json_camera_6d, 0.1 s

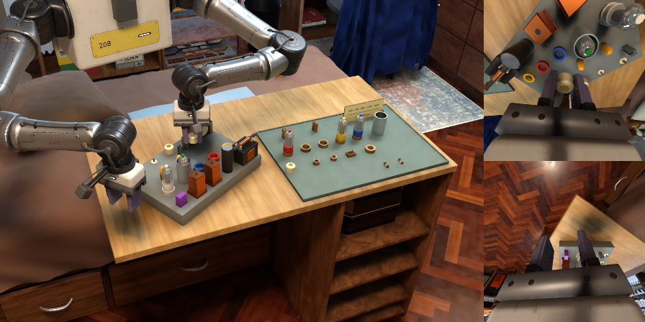R -266 88 1246, -2 78 62, -89 -30 35, 42. L -134 -68 1502, -1 78 62, -100 2 -3, 27. Base. Camera 1829, 1 -78 -62
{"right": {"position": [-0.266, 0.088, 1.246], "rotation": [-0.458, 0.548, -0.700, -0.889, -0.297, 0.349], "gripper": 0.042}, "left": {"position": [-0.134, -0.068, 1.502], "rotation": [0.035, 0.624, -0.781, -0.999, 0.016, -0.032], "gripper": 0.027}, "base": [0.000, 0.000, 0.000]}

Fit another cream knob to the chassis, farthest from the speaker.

{"right": {"position": [-0.267, 0.089, 1.246], "rotation": [-0.458, 0.548, -0.700, -0.889, -0.296, 0.350], "gripper": 0.042}, "left": {"position": [-0.193, -0.065, 1.495], "rotation": [0.056, 0.625, -0.779, -0.998, 0.021, -0.055], "gripper": 0.000}, "base": [0.000, 0.000, 0.000]}
